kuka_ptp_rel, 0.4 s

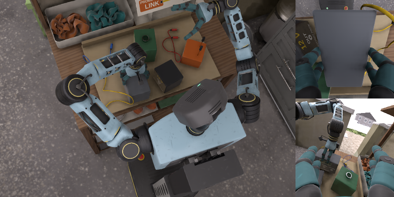R joints 50 34 -17 87 126 -88 17, 493 -121 1229, -13 99 -11, 93 16 34, 112, tips 19 -66 131, 19 66 131, -19 66 131, -19 -66 131. L joints -55 147 57 117 -68 68 160, 402 106 1019, 0 0 -100, 0 100 0, 93, tips 19 54 131, 19 -55 132, -19 -55 132, -19 54 132. Torso joints 729. Base. Camera -107 299 2285, 29 -16 -94, -31 -95 7

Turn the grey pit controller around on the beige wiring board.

R: PTP_REL {A1 -0.10, A2 0.02, A3 0.01, A4 0.08, A5 -0.01, A6 0.03, A7 -0.04}
L: PTP_REL {A1 -1.87, A2 -0.93, A3 0.36, A4 3.63, A5 -3.34, A6 -1.06, A7 -2.78}
L: GRIP(78.1)
